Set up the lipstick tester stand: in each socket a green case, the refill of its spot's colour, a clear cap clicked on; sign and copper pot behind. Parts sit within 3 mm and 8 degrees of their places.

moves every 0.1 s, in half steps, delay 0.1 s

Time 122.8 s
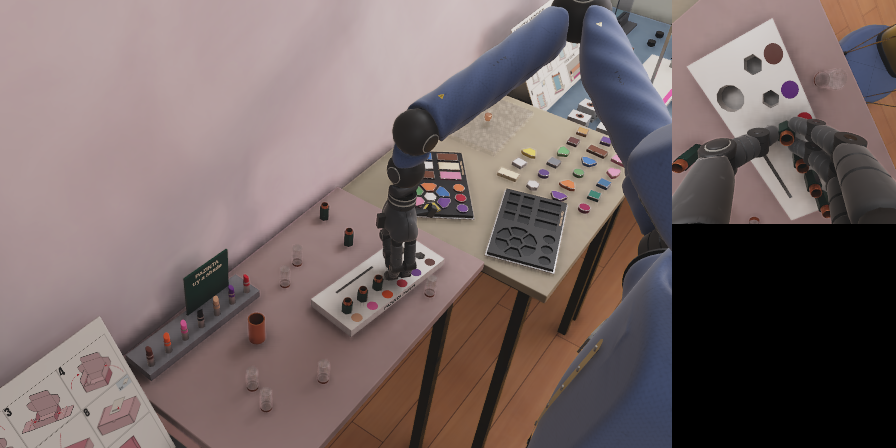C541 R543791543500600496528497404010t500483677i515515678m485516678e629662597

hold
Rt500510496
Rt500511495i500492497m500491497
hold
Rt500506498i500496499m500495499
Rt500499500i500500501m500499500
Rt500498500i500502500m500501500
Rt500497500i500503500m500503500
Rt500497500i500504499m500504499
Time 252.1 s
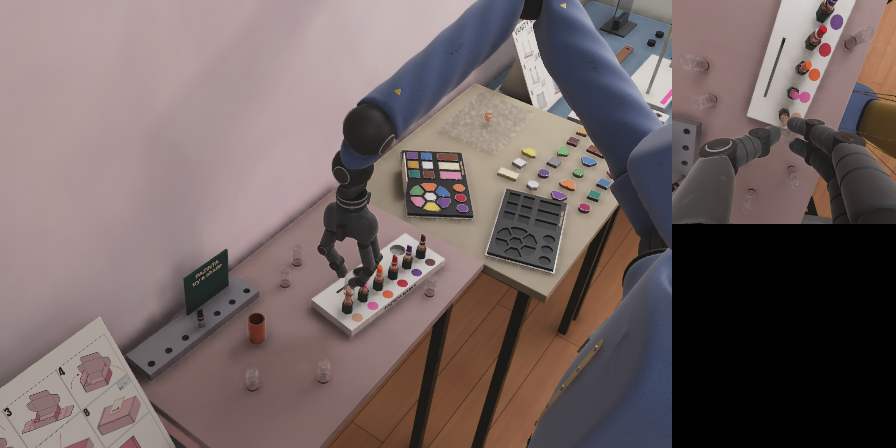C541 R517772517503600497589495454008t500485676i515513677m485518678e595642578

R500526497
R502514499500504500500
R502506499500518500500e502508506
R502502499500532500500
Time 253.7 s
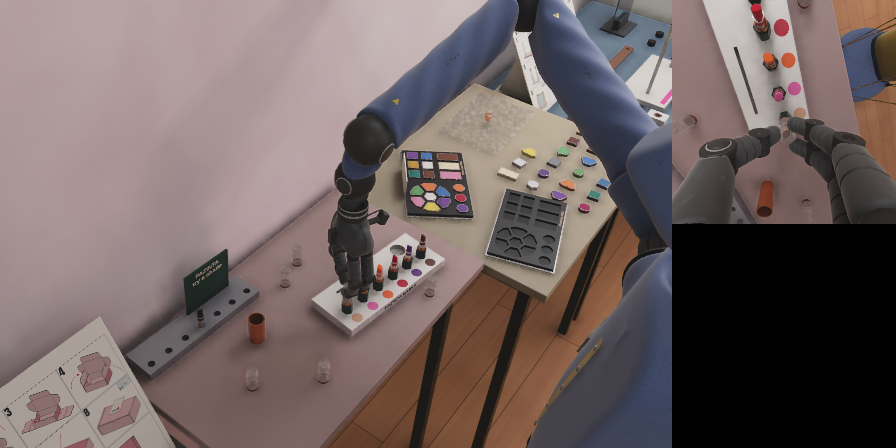C541 R518777517501600495548496412008t500485676i515513677m485518677e597649582

R500504497t500515494i500490496m500484494
R500508497
R500510497t500516493i500489496m500483493
R502512499t500518491i500487495m500481492
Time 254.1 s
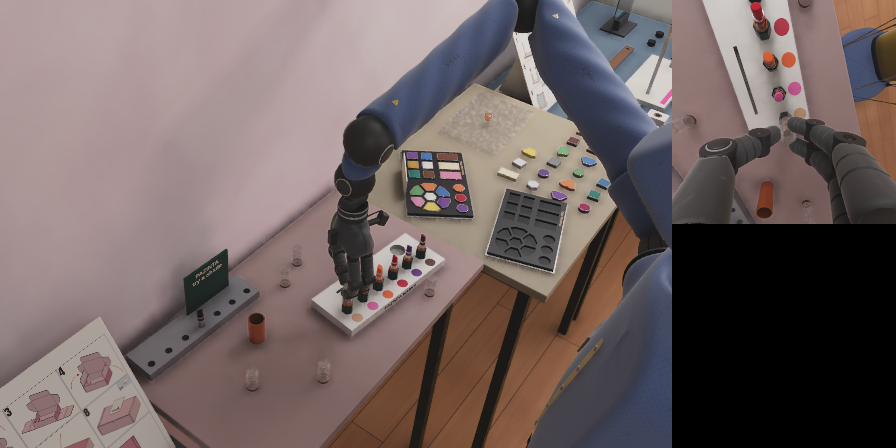C541 R517778517501600495548496412008t500485676i515513677m485518677e596650582

R502516499t500521490i500486495m500480492
R500520497t500522489i500485494m500479491
R500522497t500523489i500483493m500481493
R500498497
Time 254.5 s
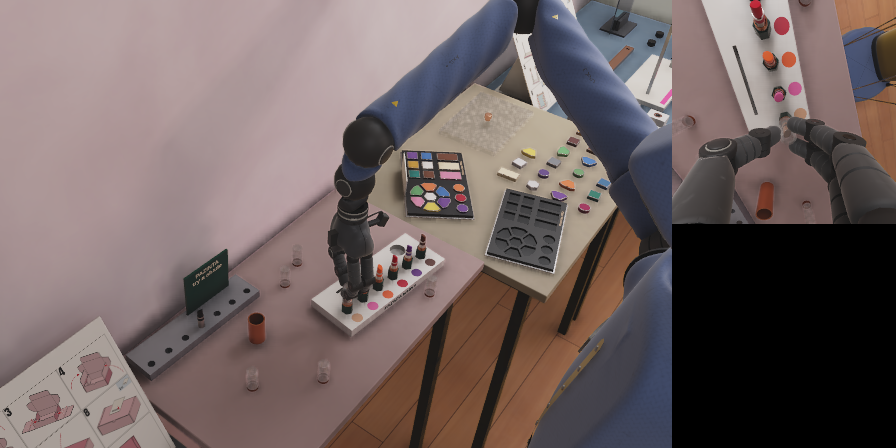C541 R517779517501600495548496412007t500486675i515513676m485517677e596651583

hold
hold
hold
hold
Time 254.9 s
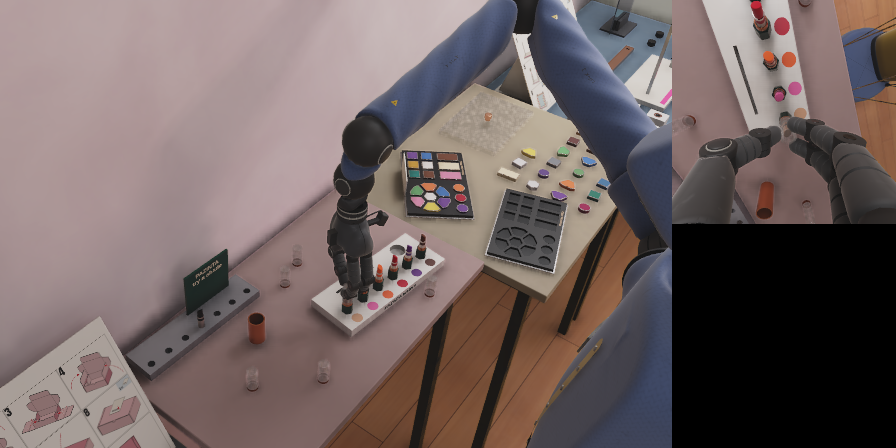C541 R517778517501600495548495412007t500486675i515513677m485518677e596651582

hold
R500498497
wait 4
R500498497
hold
hold
hold
Rt500511495i500491497m500490497
Rt500500499i500499500m500499500
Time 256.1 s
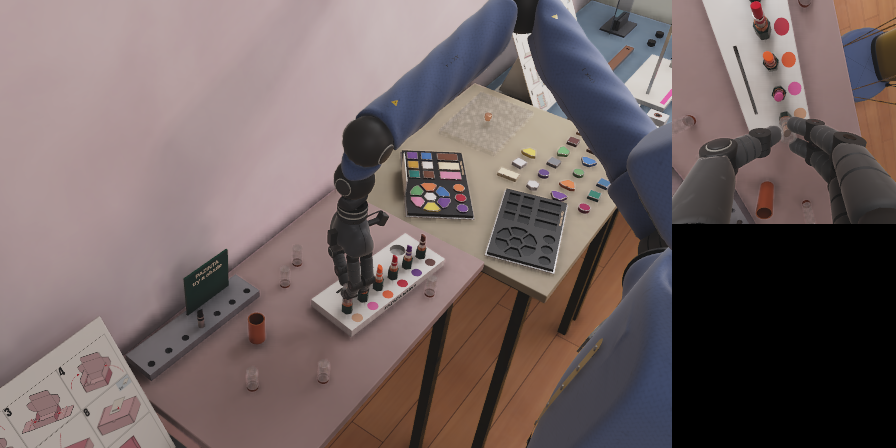C541 R517778517501600495548495412007t500486675i515513677m485518677e596650582

Rt500499500i500501500m500501500
Rt500498500i500503500m500503500
Rt500497500i500504500m500504500
Rt500492500i500509500m500507500
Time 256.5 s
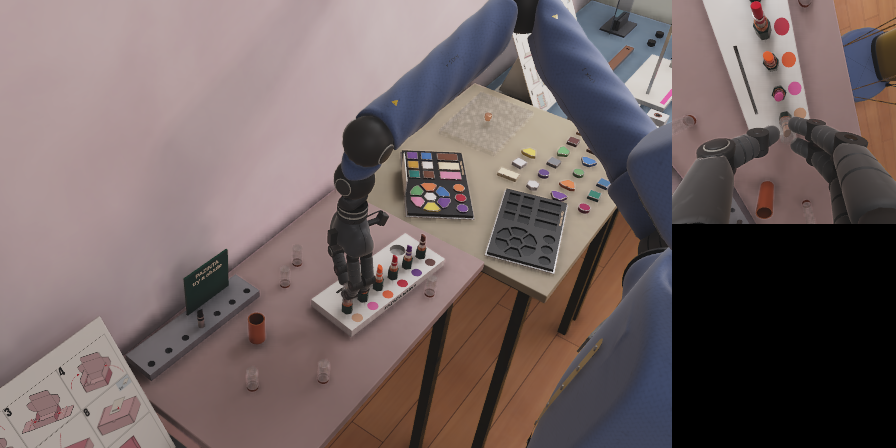C541 R517778517501600495548496412013t500482676i515515677m485521678e596650582

Rt500492501i500511501m500508500
Rt500494501i500511501m500508500
Ri500509502
Rt500498500i500508501m500503500
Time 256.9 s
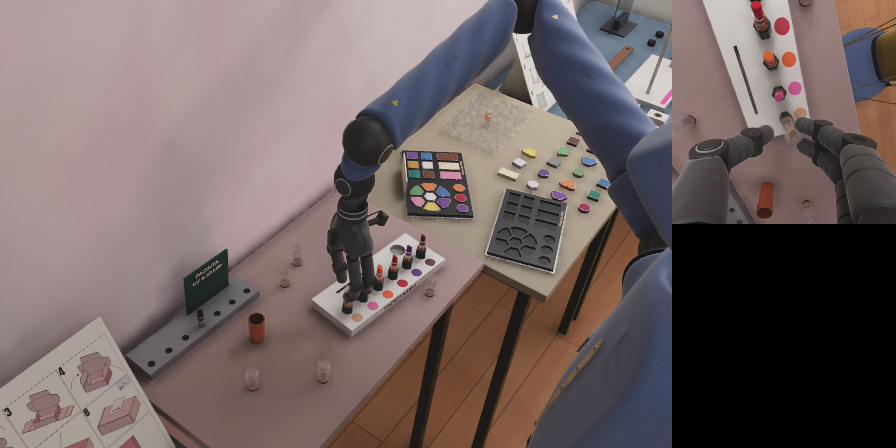C541 R517778517501600495548496412030t500475677i515524677m485530678e596650582

R502490496i500507502m500501500
R502476496
R490468485i500500501m500497500
R469472463500498500500i500496499m500495500
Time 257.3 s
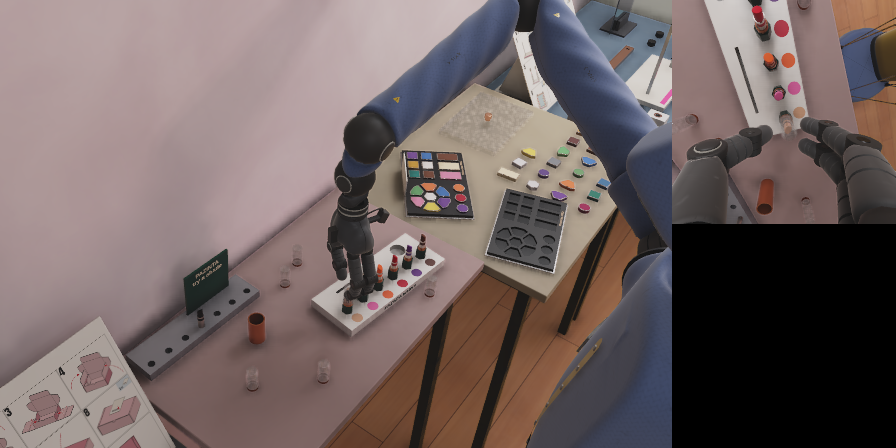C541 R517775516501600495548496412035t500474676i515531679m485530678e597648582

R446484443500494500500i500495499m500495500e436490462
R432494429500492500500e419494451
R428502425501492502500i500498500e413502448
R428506425501494502500e415508446
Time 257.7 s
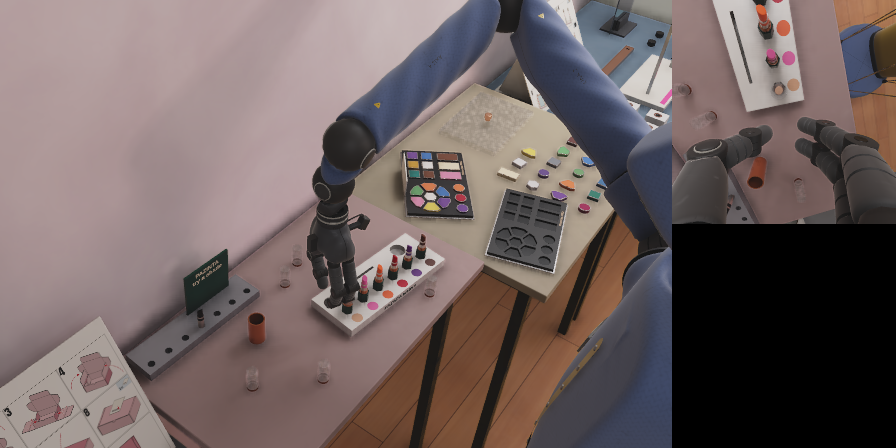C541 R504773503501600496552496415030t500474676i515526678m485526678e581647572

R429504426501492502500i500499500e419508445
R429504423501492502500e422510443
R429504423500492503500e425512440
R429506423500492503500e428510438
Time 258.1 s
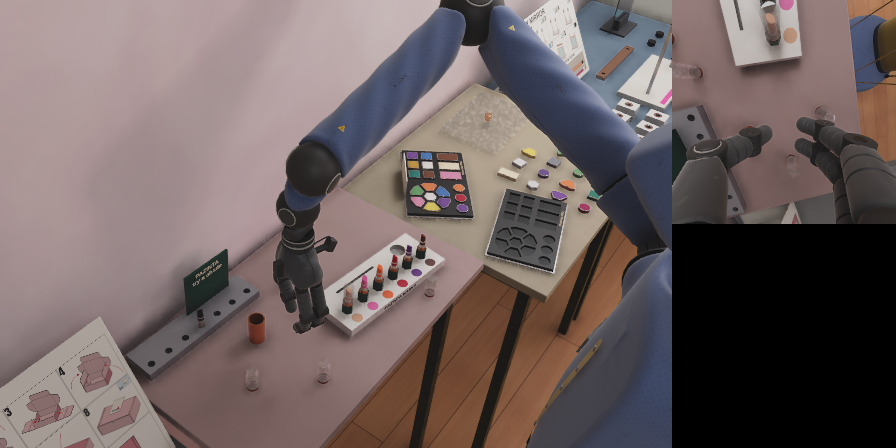C541 R489775488501600496556496418030t500473676i515525678m485525678e564648559

R429506426500492503500
R429510426501492502500
R441518437501494502500
R457524453
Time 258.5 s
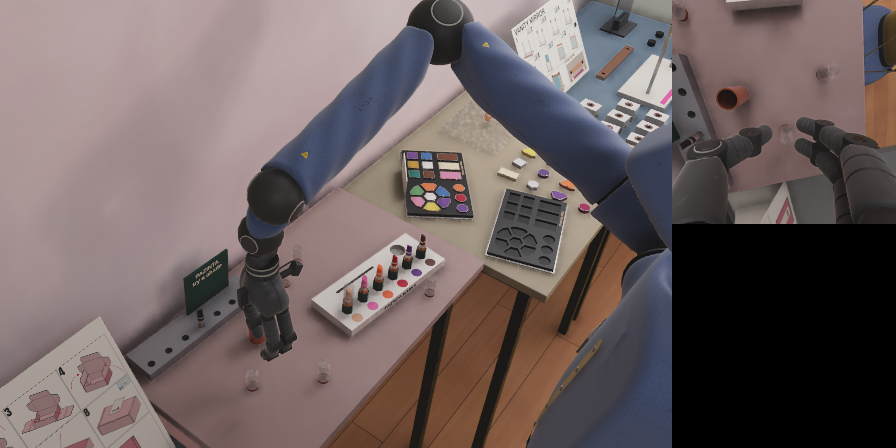C541 R476777474501600497561497421029t500473676i515525678m485525678e552649547

R477526473500498503500
R491522487
R498516494
R499510496
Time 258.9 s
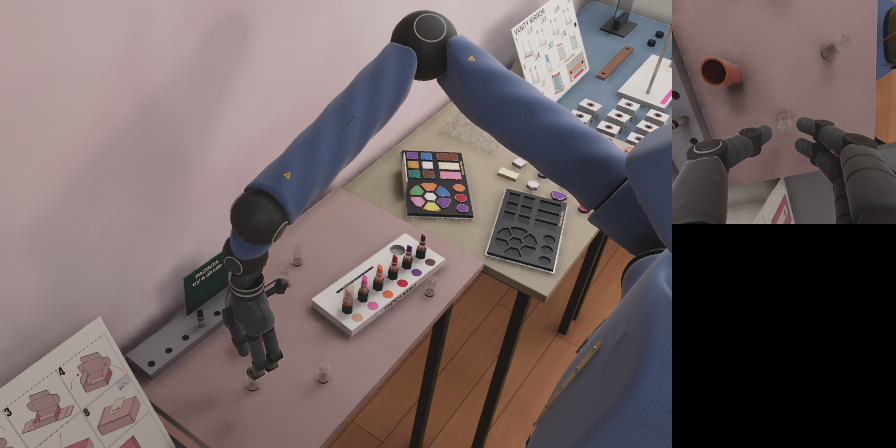C541 R471782470500600497562497421029t500473676i515525678m485525678e546654541

R499506496
R500502497
hold
hold
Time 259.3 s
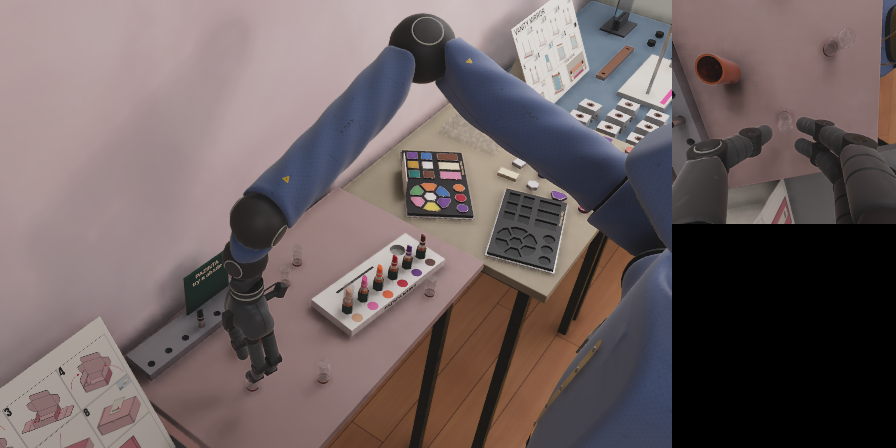C541 R471784469500600497562497421029t500473676i515525678m485525678e545655541

hold
hold
R502516499e494512500
R502534499500498500500e490520498
R502538499
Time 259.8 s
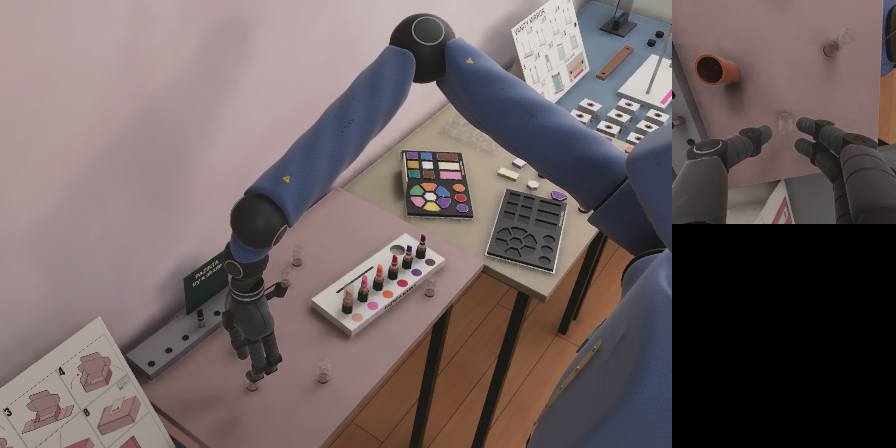C541 R471785469500600497562498421029t500473676i515525678m485525678e545656541

R502528499
hold
R500502497
R500498497
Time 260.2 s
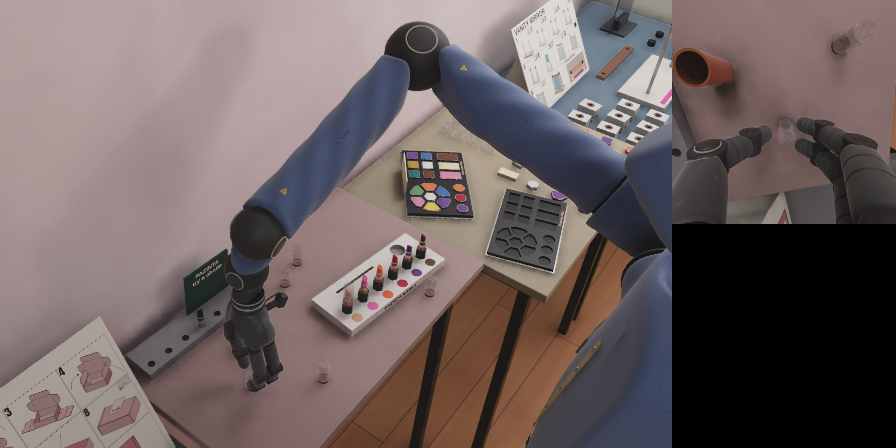C541 R471791470500600497562497422029t500473676i515525678m485525678e543659541

hold
Rt500504500i500496500m500496500
Ri500495500
Rt500504500i500495500m500496500
Rt500504500i500495500m500496500
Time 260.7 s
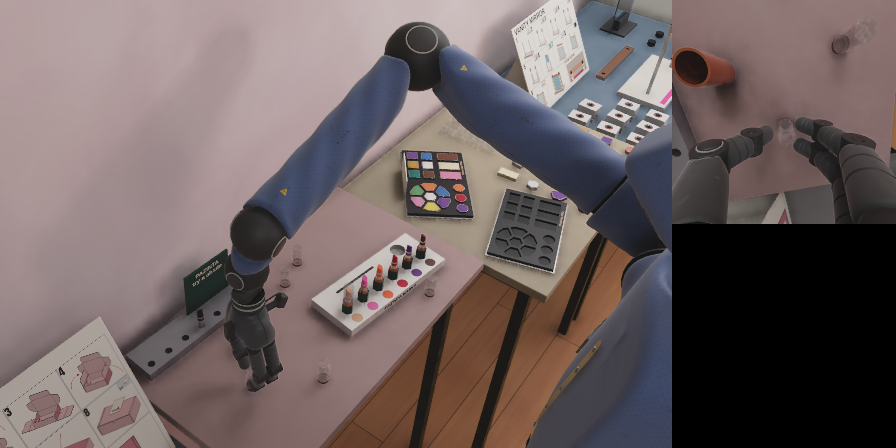C541 R471791470500600497562497422023t500477676i515522678m485522678e543659541

Rt500504500i500495500m500496500
Rt500504500i500495500m500496500
Rt500504500i500495500m500495500
Rt500499500i500495500m500501500
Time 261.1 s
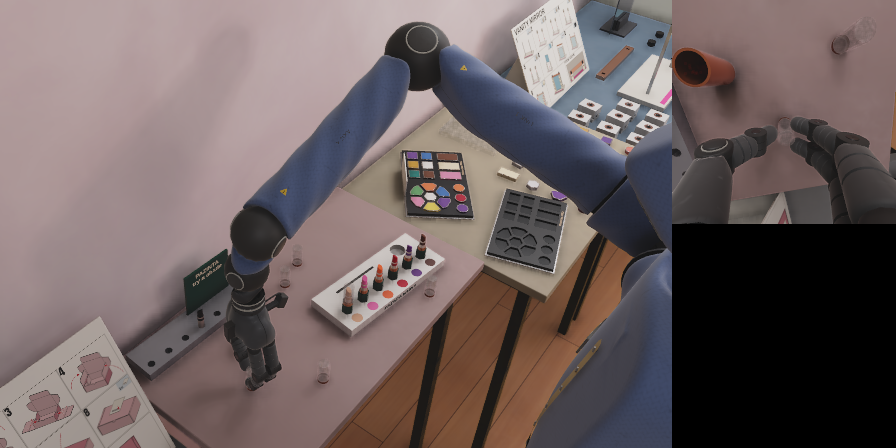C541 R471791470500600497562497422014t500481677i515516678m485519678e543659541

Rt500499500i500498500m500501500
Rt500510496i500494497m500493497
Rt500519492i500489495m500486495
Rt500513495i500491496m500490497
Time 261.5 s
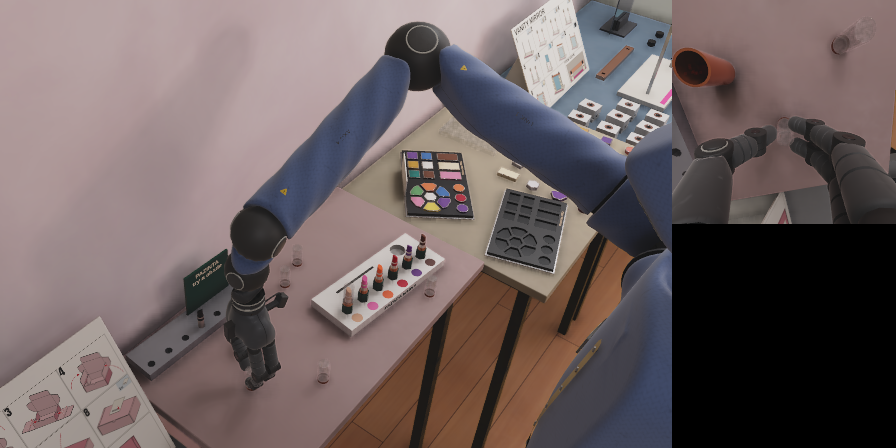C541 R471791470500600497562497422011t500482676i515514678m485517678e543659541

R502494499t500513495i500490496m500489496
R504478502t500515494i500488495m500487495
R513460510500496500500t500516493i500487494m500486494
R533450530500490500500m500486495
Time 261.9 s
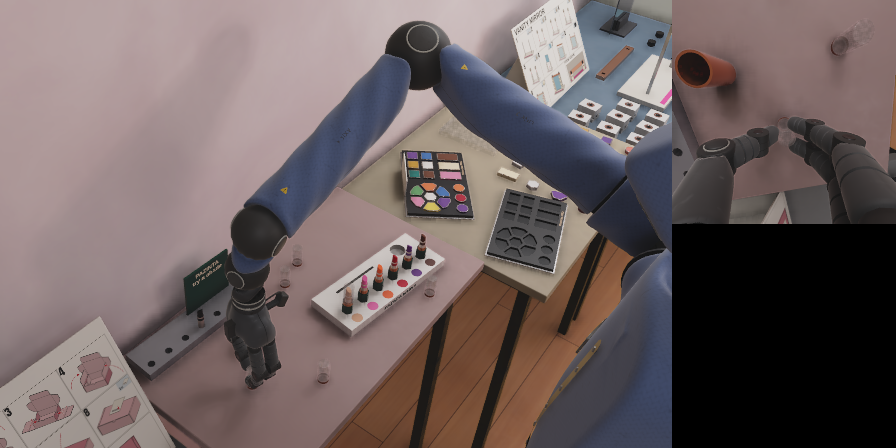C541 R472789470500600497563497422009t500484676i515513678m485517678e545657543

R554450551500486500500
R568454568500484500500i500488495e571456558
R574458571500482497500t500517493i500487495m500485495
R574458571500480497500t500518492i500486494m500484494
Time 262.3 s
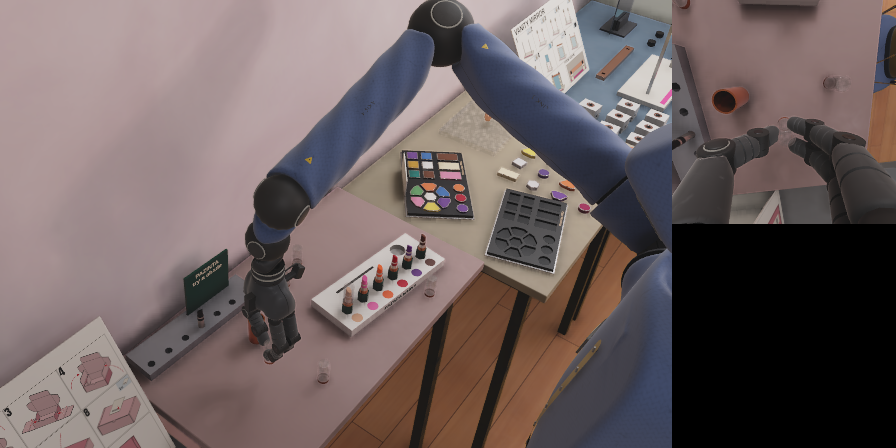C541 R483779482500600497570498429009t500483676i515513677m485517678e560647554

R575458570502478499500t500521490i500484493m500482492
R575458570500478500500t500523489i500482492m500480491e589466555
R574456571500478497500
R574458571500478497500m500481492
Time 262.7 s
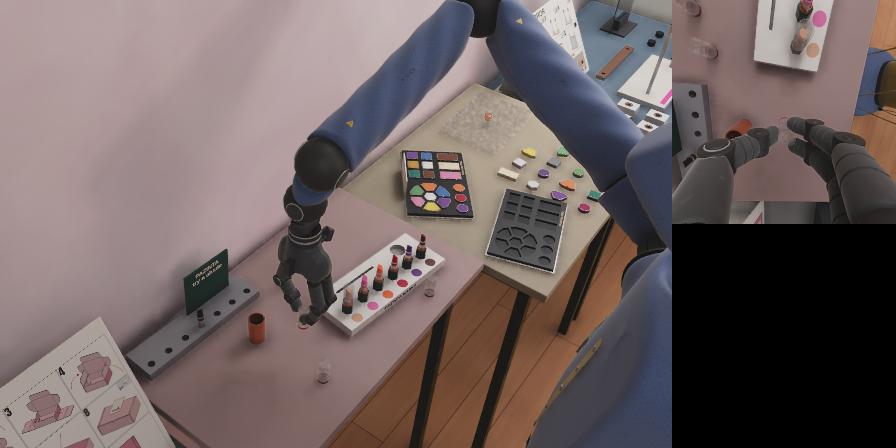C541 R499771498500600496581498441008t500484676i515513677m485516677e578640566

R574458571502478499500
R575460573502480499500e597476543
R574464571500482497500e596480539
R570480567500484497500e589492537
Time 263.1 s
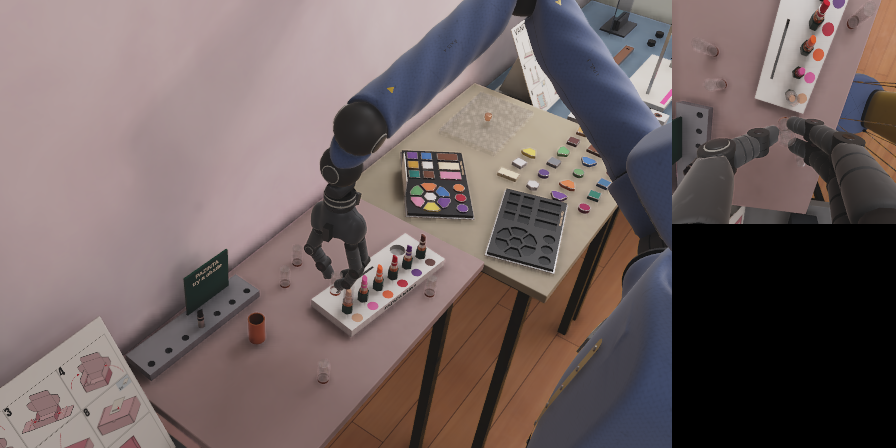C541 R514762513501600497589498454008t500484676i515513677m485516677e599635576

R562498560502486499500e575506536
R542516540502490499500e543514526
R521524519502494499500
R505524503502496499500
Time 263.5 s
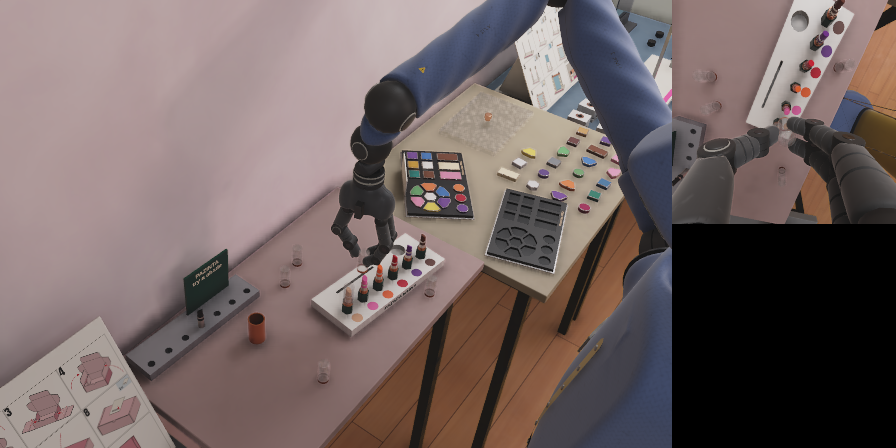C541 R526763525501600497593497462008t500484675i515513677m485516677e610637582

R502516499
hold
hold
hold
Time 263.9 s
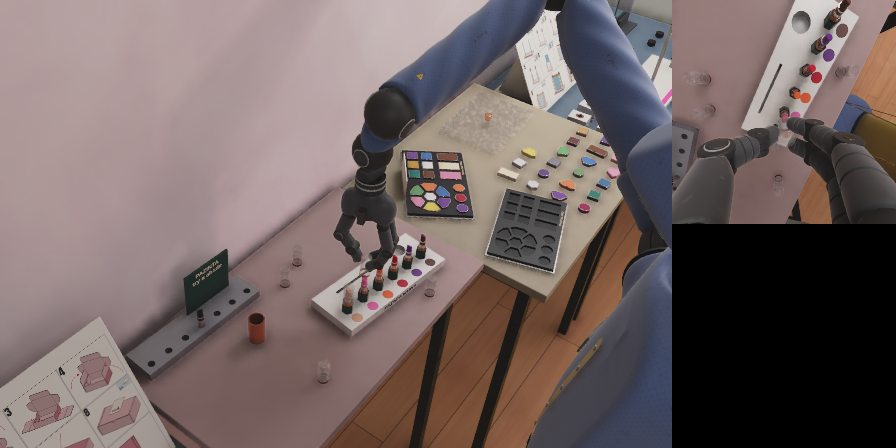C541 R526767525502600497593497463008t500484676i515513677m485516677e609638582

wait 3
R500498497
hold
hold
R500510497497500497500
R500524497496500495500
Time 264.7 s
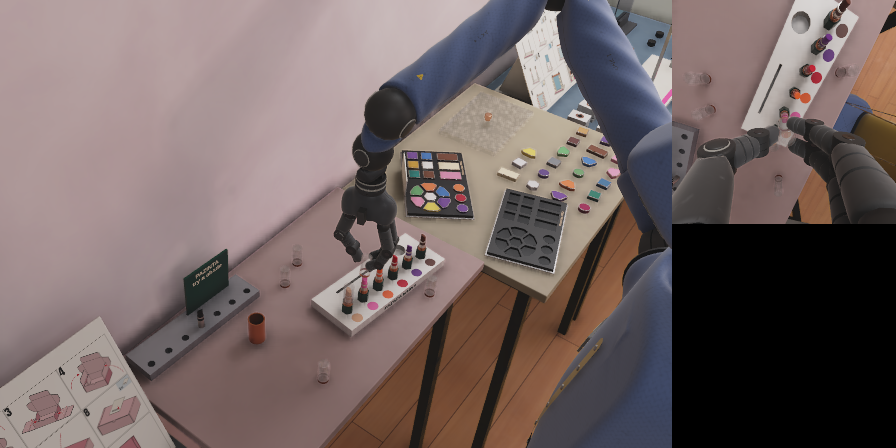C541 R526767525502600497593497463008t500484676i515513677m485516677e609638582

R499534498
R500536497
R502532496
R503524497e493514504
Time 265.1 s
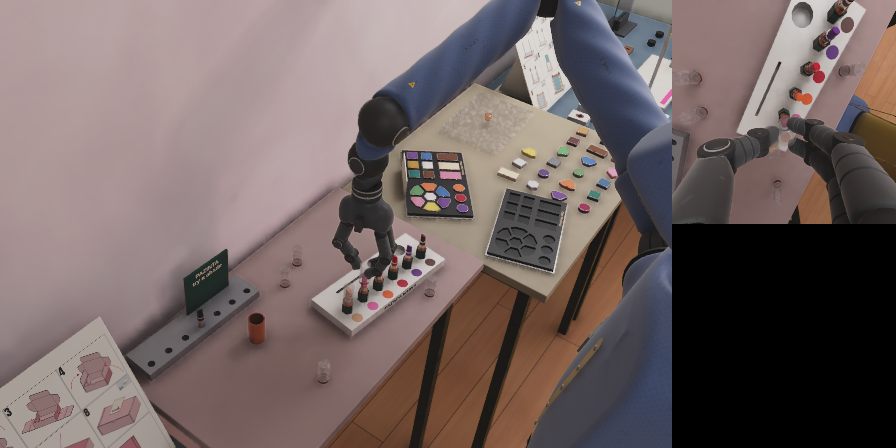C541 R526774525504600495593494463008t500484676i515513677m485516677e606644584

R502516499
R500510497500502500500
R500504497500516500500i500483493m500480491
R500500497500532500500
